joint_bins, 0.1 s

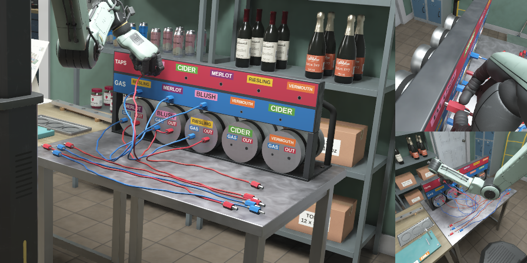R joints -29 26 87 -38 -106 116, 669 166 241, 41 12 -90, -1 -99 -13, 3, tips 21 40 129, 24 70 132, 8 54 76, -13 52 67. Torso joints 809. Base. Camera -860 -985 558, 82 51 -25, 54 -84 7

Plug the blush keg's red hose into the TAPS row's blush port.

127 125 131 127 129 131 16 128 127 128 128 130 128 128 128 128 128 128 128 128 128 128 128
